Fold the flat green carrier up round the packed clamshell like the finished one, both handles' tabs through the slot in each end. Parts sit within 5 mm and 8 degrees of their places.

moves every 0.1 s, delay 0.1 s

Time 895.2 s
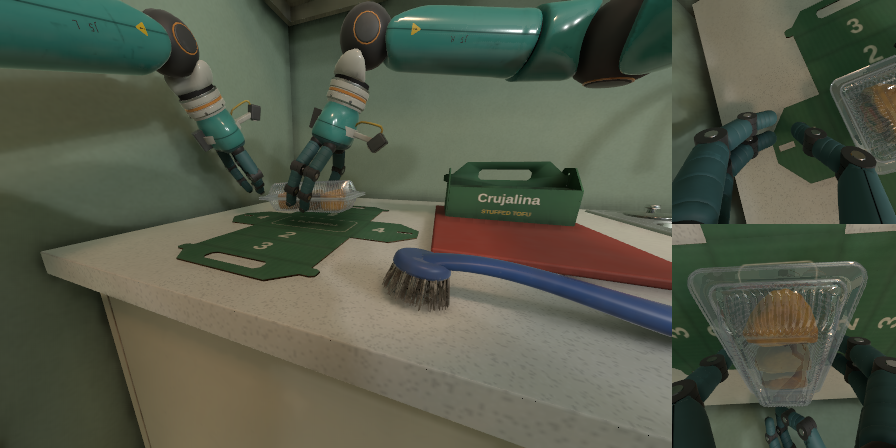C514 R492513348467593515459500409093t500443646i512551646m488554647e584464324 L458507367525582551568523430014t500516645i512485646m488485646e429478266 E469514

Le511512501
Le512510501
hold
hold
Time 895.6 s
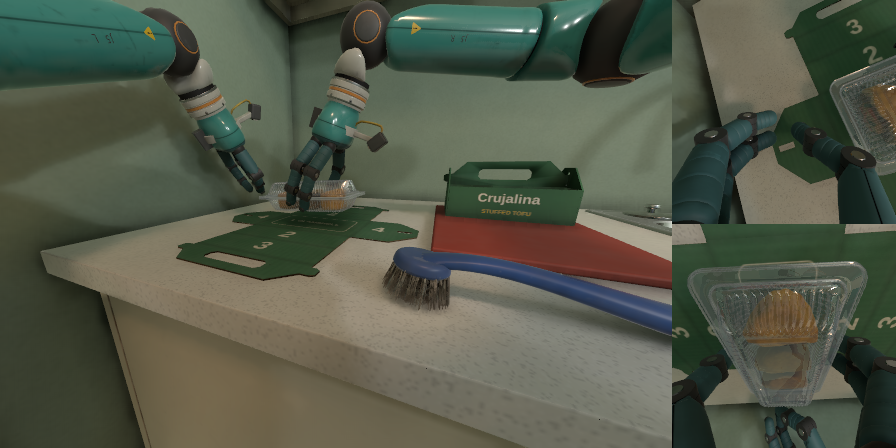C514 R492512348467593515459500409093t500443646i512551646m488554647e584464324 L458507367525582551568523430014t500516645i512485646m488485646e433483266 E469514

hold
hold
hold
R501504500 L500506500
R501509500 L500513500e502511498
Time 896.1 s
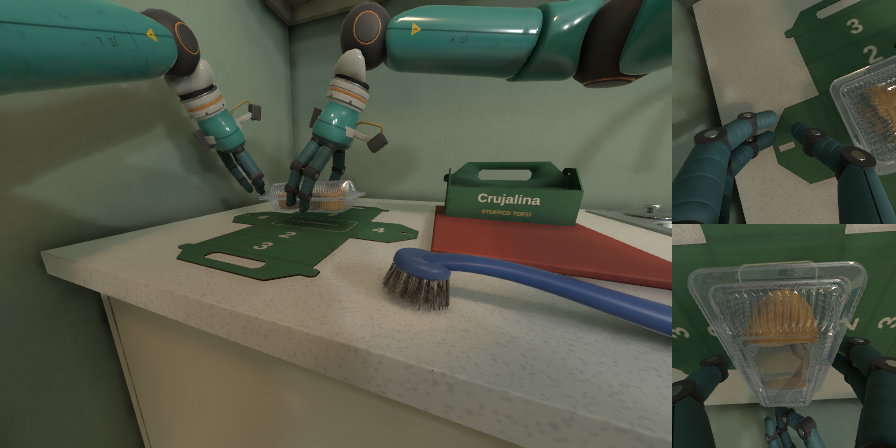C514 R492513348467593515459500409093t500443646i512551646m488554647e584464324 L458508367525582551568523430014t500516645i512485646m488485646e434484267 E469514

R502511500 L500519499e502515497
R501510500500499500500 L500520499500499500500
R501508501 L500518500
R500507500 L500516500
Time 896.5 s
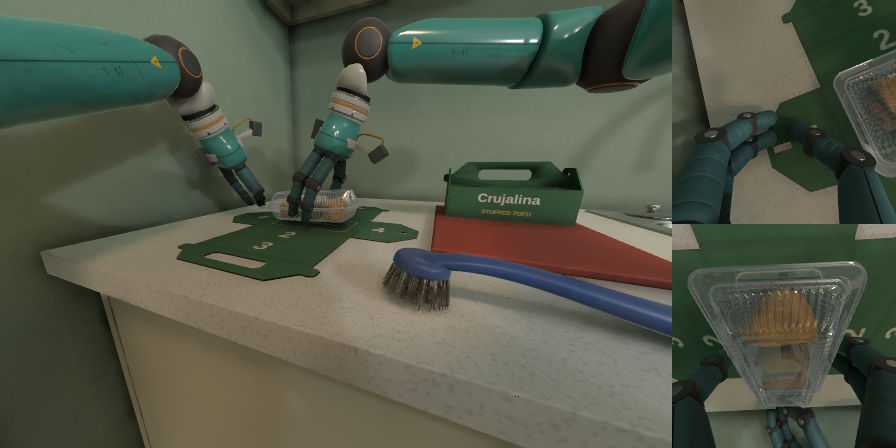C514 R492517348467593515459500409093t500443646i512551646m488554647e585466324 L458516367525582551569523431014t500516645i512485646m488485646e434489265 E469514

R500504500 L500513500
L500511499
L499510500t500502501
Lt500504502
